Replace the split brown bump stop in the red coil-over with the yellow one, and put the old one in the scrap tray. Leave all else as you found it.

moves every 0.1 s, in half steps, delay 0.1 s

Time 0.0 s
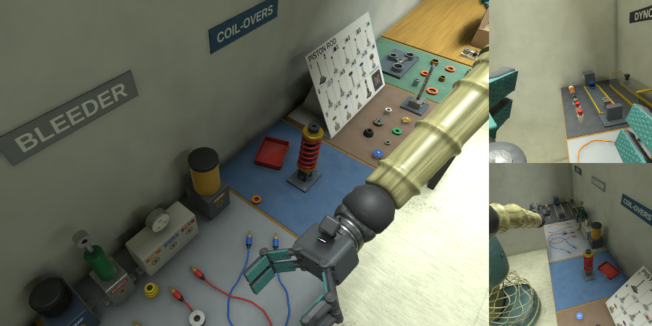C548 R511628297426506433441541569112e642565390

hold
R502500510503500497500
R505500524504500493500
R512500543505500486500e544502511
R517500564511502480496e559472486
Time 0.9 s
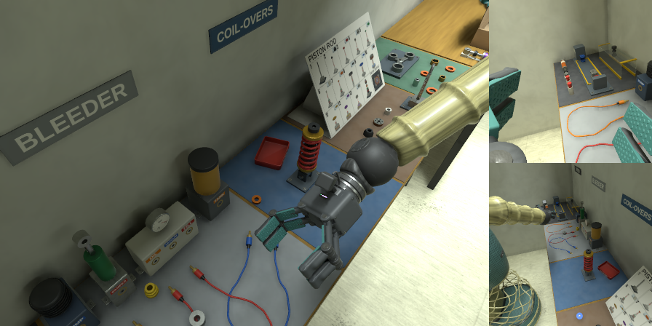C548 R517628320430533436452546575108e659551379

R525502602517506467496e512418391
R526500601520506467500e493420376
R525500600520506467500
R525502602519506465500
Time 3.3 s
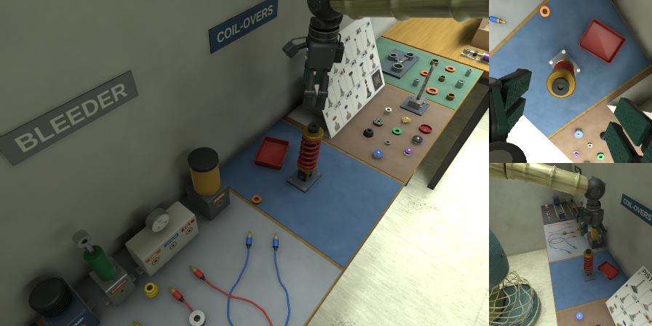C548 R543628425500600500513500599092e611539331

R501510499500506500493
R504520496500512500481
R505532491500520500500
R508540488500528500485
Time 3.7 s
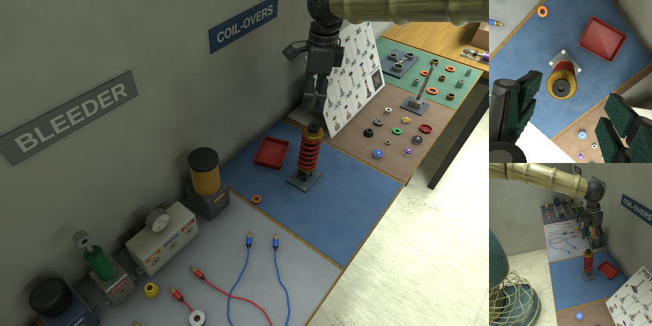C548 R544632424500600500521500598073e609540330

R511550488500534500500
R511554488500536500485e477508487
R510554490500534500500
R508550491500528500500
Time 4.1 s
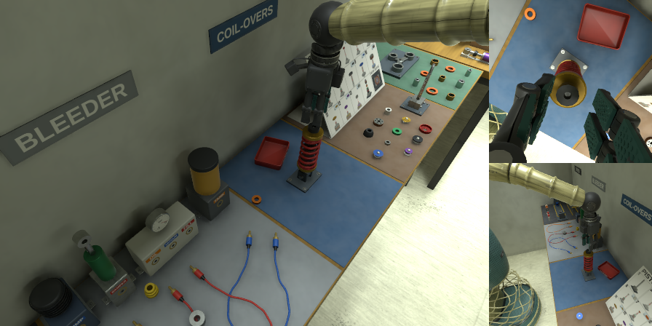C548 R546643422500600500546500589046e604542326

R504544493500516500500
R501536496
R500520500
hold
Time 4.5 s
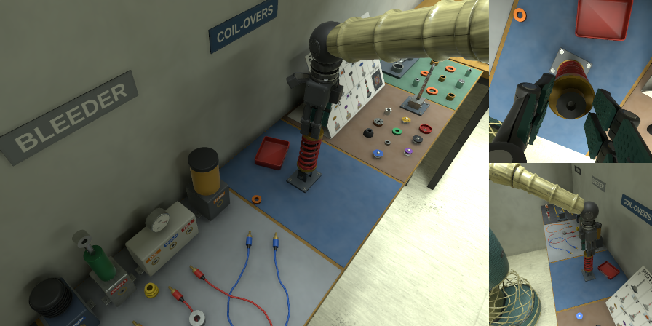C548 R547651421500600500552500585046e601544327

hold
R501498499500500500460
R501498499500500500460
R500498500500500500460
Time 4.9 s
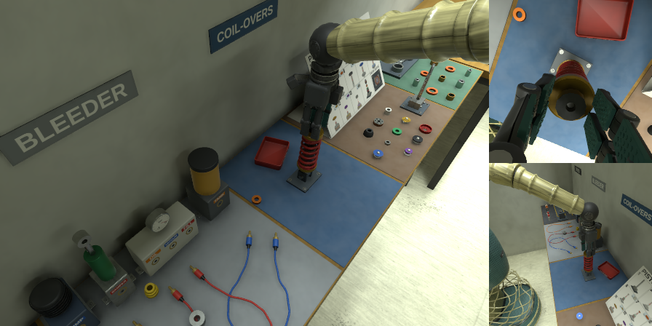C548 R547651421500600500552500585030e601544327

R499500499500500500469
hold
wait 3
R500500500500474500500
R500500500500444500500
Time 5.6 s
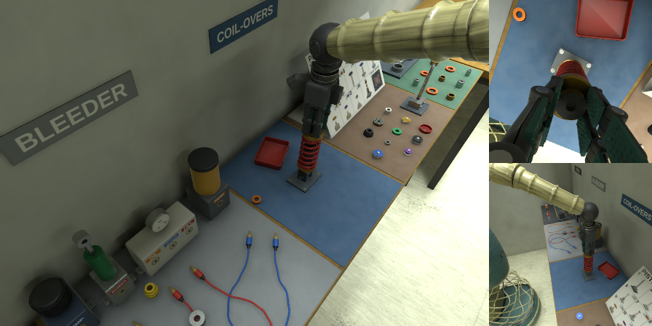C548 R547651421500600500550500586028e602543328

R500500500500420500500e554482542
R499500499500404500500
R499498499499396501500
R499498499499394501500e575492567
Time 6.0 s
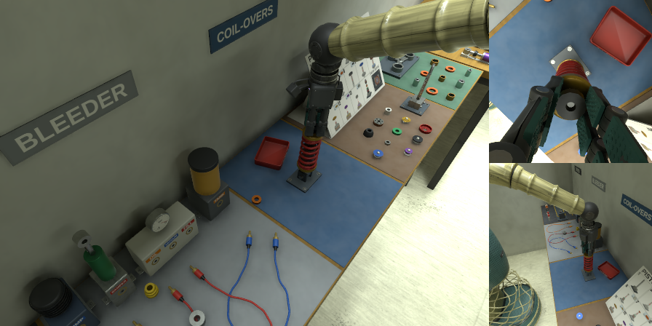C548 R547651421501600500490500599028e614540338

R499498499499394501500
R499498499497394500500
R499498499497394500500
R500498497497394500500e571512577
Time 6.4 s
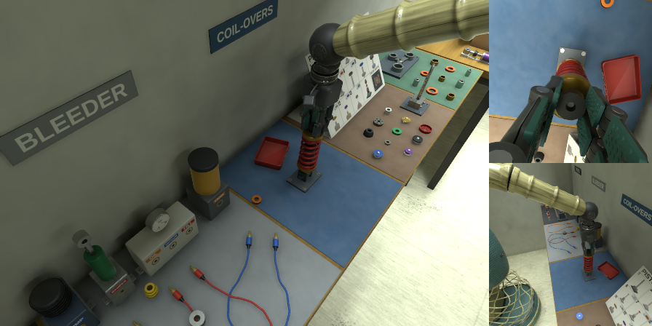C548 R547651421501600501421500561028e628540351

R500498497497394500500
R500498497496394499500
R500498497496396499500
R500498497497396500500e556534572
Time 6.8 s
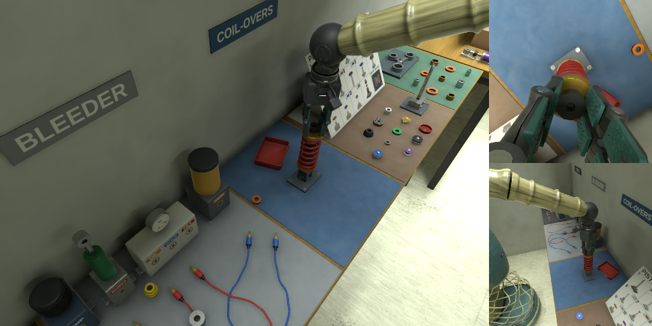C548 R547651421500600501401500486028e641544366

R500498497497394500500
R500498497497394500500
R500498497499396499500e543542562
R500498497499396499500
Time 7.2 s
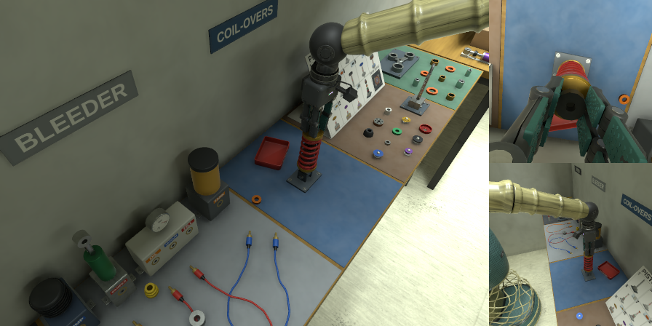C548 R547651421500600501441500419028e651552379

R500498497497394500500
R501498499497396500500e534546551
R501498499497396500500
R501498499499394499500e527548547
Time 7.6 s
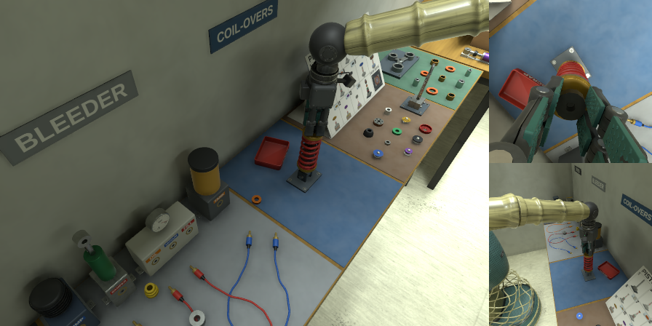C548 R547651421500600501517501401028e658562390

R501498499499394499500
R501496499497394500500
R501496499499394499500e515544536
R500496500499396499500
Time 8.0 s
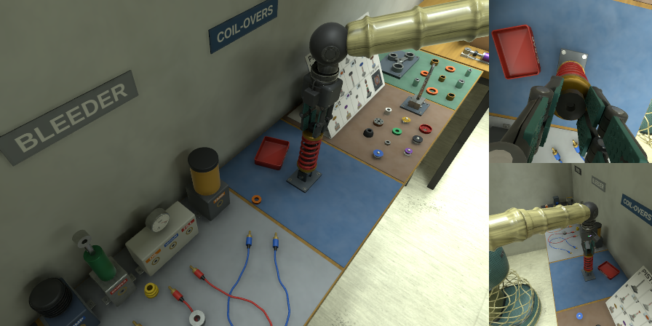C548 R547651421500600500583500444028e663571399

R500496500499396499500
R500496500500394500500e510538528
R500496500500394500500
R500496500500396500500
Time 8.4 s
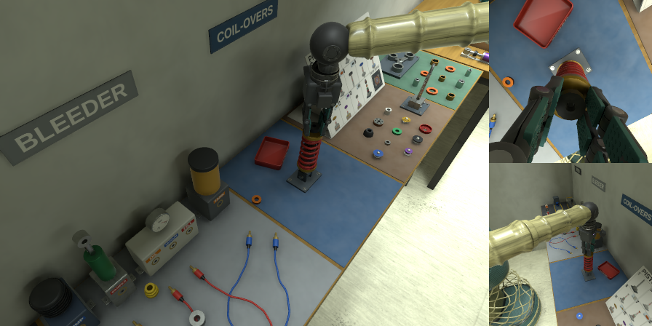C548 R547651421500600500598500520028e665580405

R499496499500394500500e505536521
R499496499500398500500
R499496499500412500500
R499496499500434500500e502520513
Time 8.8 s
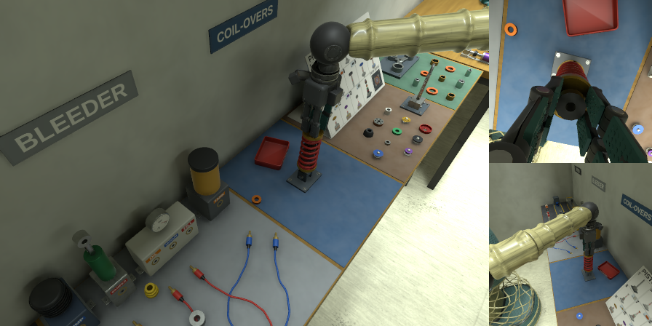C548 R547651421500600500556500583028e666586409

R499496499500462500500
hold
hold
hold
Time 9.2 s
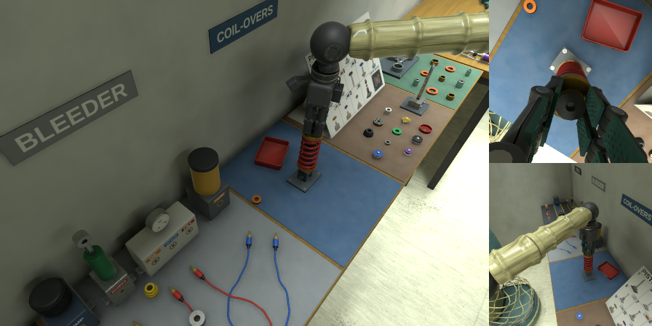C548 R547651421500600500535500594028e666588410

R499496499500502500511
hold
hold
hold
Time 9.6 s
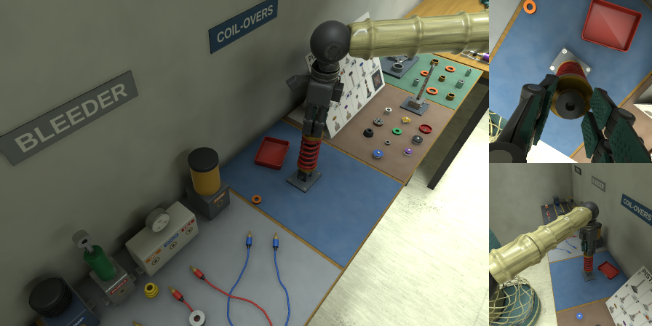C548 R547650421500600500536500593039e666588410

R499502499500514500500
R500500497500538500500
R500500497500566500500
R500498500500590500500e495474485
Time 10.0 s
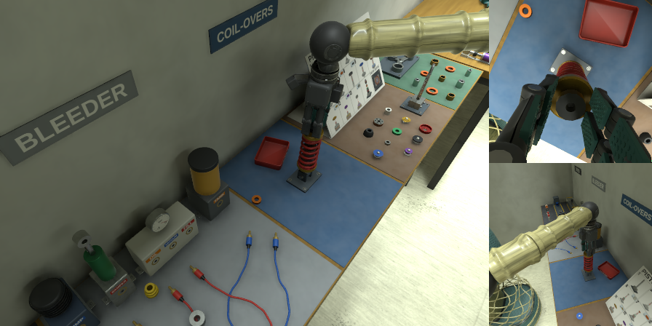C548 R547651421500600500553500585039e666585408

R500498500500602500500
R499500499501604499500e494468480
R500500497501606499500
R499498499500604500500
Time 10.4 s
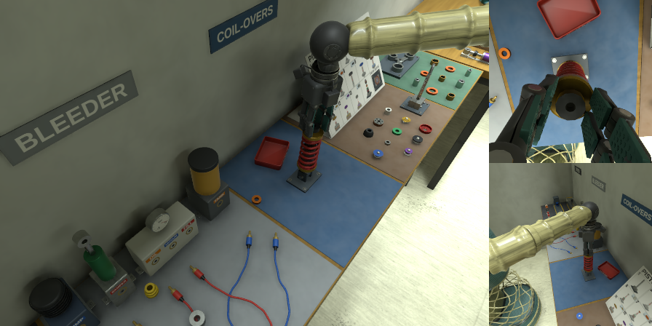C548 R547651421500600500597500524039e664578404

R500498497500604500500e492464473
R500498500501606501500
R500500500500606500500e488462469
R499498499500604500500
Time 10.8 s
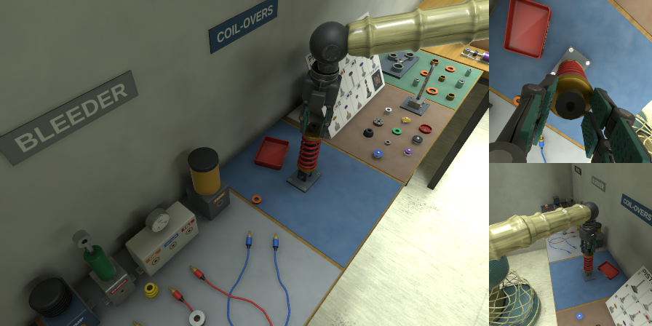C548 R547651421500600500585500447039e662570398

R499498499500604500500e482460464
R501498499500604500500
R501498499501606499500e477458460
R499498499501606499500
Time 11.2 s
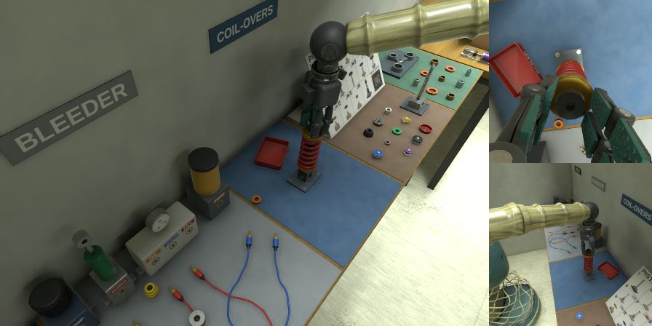C548 R547651421500600500521500402039e658561389

R499500499500604500500
R500500500500604500500e470460450
R501500499500604500500
R500498500500606500500e463460443
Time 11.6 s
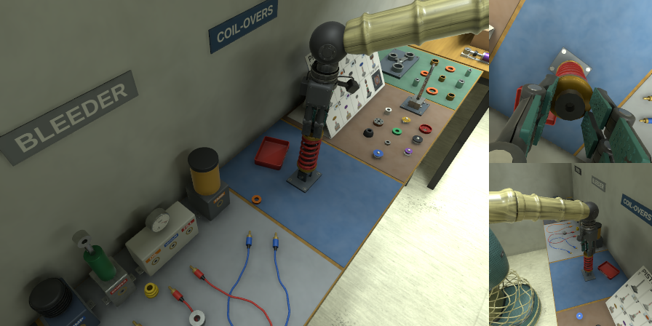C548 R547651421500600499445499417039e651552378

R499498499501606499500
R499498499501604499500e454466441
R499500499503604500500
R500500500501606501500
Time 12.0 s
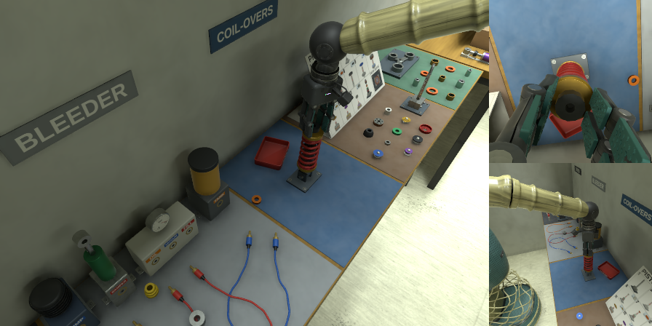C548 R547651421500600500402500481039e640544365

R501500499500606500500e447478437
R501500499500604500500
R500500500500604500500
R499498499500604500500e438492437
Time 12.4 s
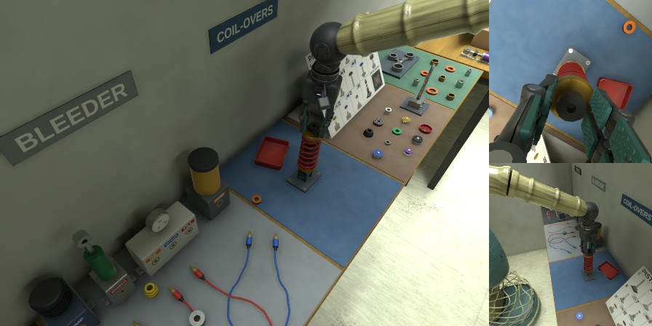C548 R547651421500600500418500558039e628540350

R499498499501604499500
R500500500501604499500e435502437
R500500500501604499500
R501500499500604500500
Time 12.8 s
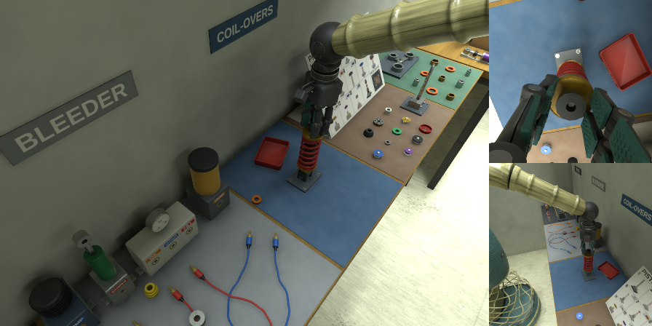C548 R547651421500600500485500599039e614540337

R500500497501596501500
R500500500503578500500e453514459
R500500500501552499500
R500500500500522500500
